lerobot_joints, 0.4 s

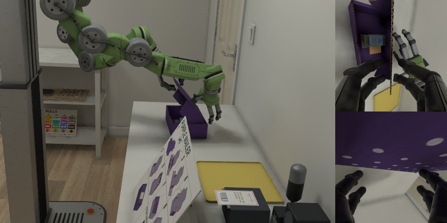R joints -4 44 17 19 66 -93 -94, 674 -10 98, 5 60 -79, -49 71 51, 107, tips 19 -61 147, 18 62 147, -18 61 147, -18 -61 147. L joints -40 -8 46 87 12 -114 -109, 532 -41 220, 63 2 -78, 78 3 63, 23, tips 18 21 146, 18 -19 146, -18 -18 147, -18 19 146. Torso joints 744. Base. Camera 345 -1648 689, 9 93 -34, 100 -8 5
{"right_j1.pos": -3.5, "right_j2.pos": 44.4, "right_j3.pos": 17.4, "right_j4.pos": 19.3, "right_j5.pos": 65.6, "right_j6.pos": -92.9, "right_j7.pos": -94.1, "right_grip.pos": 85, "right_thumb_x.pos": 18.7, "right_thumb_y.pos": -61.3, "right_thumb_z.pos": 147.0, "right_index_x.pos": 18.4, "right_index_y.pos": 61.6, "right_index_z.pos": 146.8, "right_middle_x.pos": -18.4, "right_middle_y.pos": 60.9, "right_middle_z.pos": 146.9, "right_ring_x.pos": -18.4, "right_ring_y.pos": -60.7, "right_ring_z.pos": 146.8, "left_j1.pos": -39.9, "left_j2.pos": -8.1, "left_j3.pos": 45.5, "left_j4.pos": 87.3, "left_j5.pos": 12.5, "left_j6.pos": -113.7, "left_j7.pos": -109.2, "left_grip.pos": 18, "left_thumb_x.pos": 18.3, "left_thumb_y.pos": 20.5, "left_thumb_z.pos": 146.1, "left_index_x.pos": 18.4, "left_index_y.pos": -18.8, "left_index_z.pos": 146.2, "left_middle_x.pos": -18.4, "left_middle_y.pos": -18.5, "left_middle_z.pos": 146.5, "left_ring_x.pos": -18.4, "left_ring_y.pos": 19.4, "left_ring_z.pos": 146.3, "t1.pos": 743.7, "forward.pos": 0.0, "left.pos": 0.0, "turn_left.pos": 0.0}

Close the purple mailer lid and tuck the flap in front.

{"right_j1.pos": -3.6, "right_j2.pos": 44.4, "right_j3.pos": 17.4, "right_j4.pos": 19.4, "right_j5.pos": 65.6, "right_j6.pos": -92.8, "right_j7.pos": -94.1, "right_grip.pos": 84, "right_thumb_x.pos": 18.7, "right_thumb_y.pos": -61.3, "right_thumb_z.pos": 147.0, "right_index_x.pos": 18.4, "right_index_y.pos": 60.8, "right_index_z.pos": 146.7, "right_middle_x.pos": -18.4, "right_middle_y.pos": 61.2, "right_middle_z.pos": 146.9, "right_ring_x.pos": -18.4, "right_ring_y.pos": -61.0, "right_ring_z.pos": 146.7, "left_j1.pos": -39.6, "left_j2.pos": -7.8, "left_j3.pos": 44.7, "left_j4.pos": 86.8, "left_j5.pos": 11.8, "left_j6.pos": -111.9, "left_j7.pos": -110.0, "left_grip.pos": 13, "left_thumb_x.pos": 18.3, "left_thumb_y.pos": 18.4, "left_thumb_z.pos": 146.2, "left_index_x.pos": 18.4, "left_index_y.pos": -18.1, "left_index_z.pos": 146.5, "left_middle_x.pos": -18.4, "left_middle_y.pos": -18.1, "left_middle_z.pos": 146.3, "left_ring_x.pos": -18.4, "left_ring_y.pos": 18.4, "left_ring_z.pos": 146.5, "t1.pos": 743.7, "forward.pos": 0.0, "left.pos": 0.0, "turn_left.pos": 0.0}
